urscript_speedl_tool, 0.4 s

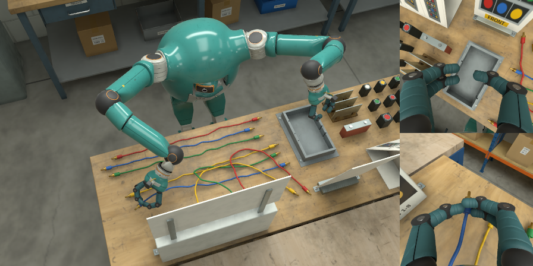R -214 1404 496, -53 63 -56, -80 -16 58, 2, tips 0 -12 130, 12 0 127, -12 14 132. L 492 1297 828, 40 89 -24, -72 15 -68, 22, tips 0 20 130, 12 -19 131, -12 -19 131. Base. Camera 2390, 0 87 50, 100 0 0

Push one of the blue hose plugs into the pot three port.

speedl(in_tool([0.022, -0.052, -0.059, 0.64, 0.02, -0.32]), a=5) # right
rq_move(255) # right
set_thumb([0.000, 0.000, 0.000]) # right
set_index([0.000, 0.000, 0.000]) # right
set_middle([0.000, 0.000, 0.000]) # right
speedl(in_tool([0.000, 0.000, 0.000, 0.00, 0.00, 0.00]), a=5) # left
rq_move(210) # left
set_thumb([0.000, 0.000, 0.000]) # left
set_index([0.000, 0.000, 0.000]) # left
set_middle([0.000, 0.000, 0.000]) # left
set_base([0.000, 0.000, 0.000])
